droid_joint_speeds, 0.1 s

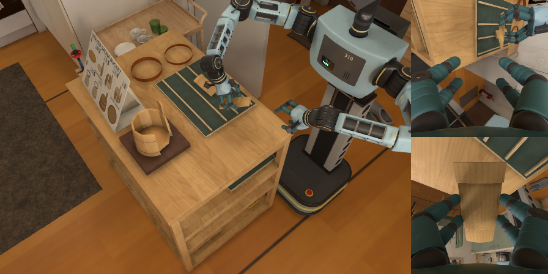R joints 109 52 -119 89 -52 79 -7, 469 -222 181, -24 36 -90, -83 -56 0, 52, tips 19 -34 131, 19 35 131, -19 34 131, -19 -33 131. L joints 102 53 -98 116 -55 47 -38, 422 18 274, 0 -74 -67, 1 -67 74, 54, tips 19 35 131, 19 -35 131, -19 -35 131, -19 35 131. Torso joints 766. Base. Camera 1121 503 1328, -32 -47 -82, -79 61 -5

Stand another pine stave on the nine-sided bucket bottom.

[0.03, 0.04, 0.08, 0.51, 0.14, -0.55, 0.95, 0.67, 0.000, 0.000, 0.000, 0.000, 0.000, 0.000, 0.000, 0.000, 0.000, 0.000, 0.000, 0.000, 0.00, 0.00, 0.00, 0.00, 0.00, 0.00, 0.00, 0.51, 0.000, 0.000, 0.000, 0.000, 0.000, 0.000, 0.000, 0.000, 0.000, 0.000, 0.000, 0.000, 0.000, 0.000, 0.000, 0.00]
